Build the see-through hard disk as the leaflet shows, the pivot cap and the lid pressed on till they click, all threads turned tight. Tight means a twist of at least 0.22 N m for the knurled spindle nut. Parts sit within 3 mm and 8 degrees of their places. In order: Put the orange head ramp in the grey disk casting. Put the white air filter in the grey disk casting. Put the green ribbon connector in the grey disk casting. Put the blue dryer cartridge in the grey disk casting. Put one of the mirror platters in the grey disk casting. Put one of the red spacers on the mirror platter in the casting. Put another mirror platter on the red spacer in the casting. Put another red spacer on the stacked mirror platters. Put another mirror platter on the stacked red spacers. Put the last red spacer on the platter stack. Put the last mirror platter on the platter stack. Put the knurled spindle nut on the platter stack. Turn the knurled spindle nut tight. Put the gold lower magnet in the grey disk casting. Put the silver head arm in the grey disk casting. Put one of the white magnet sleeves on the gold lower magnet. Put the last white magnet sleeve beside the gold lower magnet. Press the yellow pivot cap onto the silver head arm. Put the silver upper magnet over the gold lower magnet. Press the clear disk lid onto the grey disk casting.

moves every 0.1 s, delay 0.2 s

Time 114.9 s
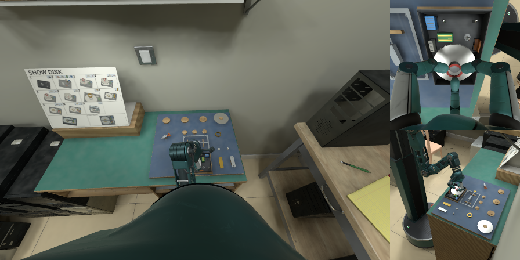C554 R497670323500600500454500411028t500477636i519511636m481511636e500651256 E507554

Ri499498499m501498499
Ri499498499m501498499
Ri499498499m501498499
Ri499498499m501498499
Ri499498499m501498499
R500502500i499498499m501498499
R500504500i499498499m501498499
R500506500i499498499m501498499
R500506500i499498499m501498499
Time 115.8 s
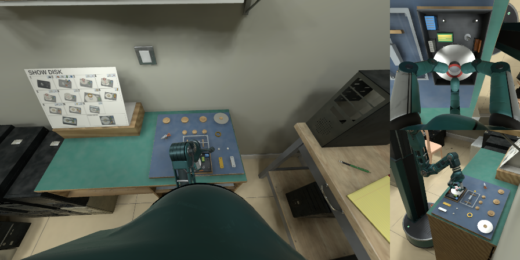C554 R497671323500600500454500411028t500477636i519511636m481511636e500651255 E507554

R500505499i499498499m501498499
R500503499i499498499m501498499
Ri499498499m501498499
Ri499498499m501498499
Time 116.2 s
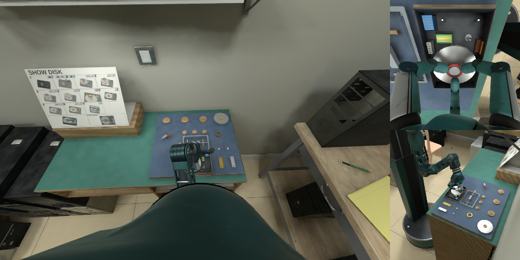C554 R497673323500600500454500411028t500477636i519511636m481511636e501651254 E507554

Ri499498499m501498499
Ri499498499m501498499
Ri499498499m501498499
Ri499499500m501499500
Rt500500499i499500500m501500500
Rt500499500i501501500m499501500
Rt500498500i502501500m498501500
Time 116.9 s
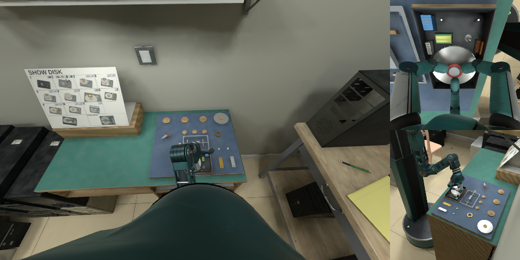C554 R497673323500600500454500411028t500477636i519511636m481511636e501651254 E507554

Rt500497501i503502500m497502500
Ri503502500m497502500
hold
hold
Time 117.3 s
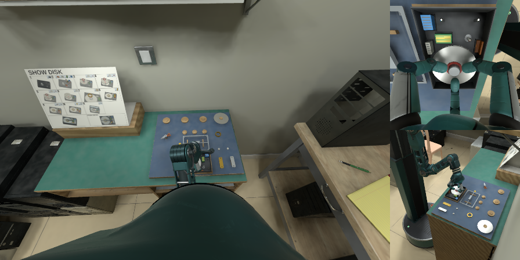C554 R497673323500600500454500411034t500474637i521512636m479512636e501651254 E507554

hold
R500498500
R500496500
R500494501
R500494500
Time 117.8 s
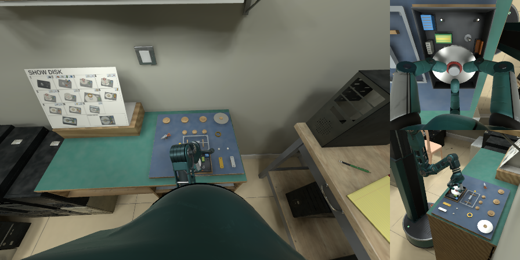C554 R497672323500600500454500411036t500474637i523513636m477513636e501651254 E507554

R500495500
R500497500
hold
hold
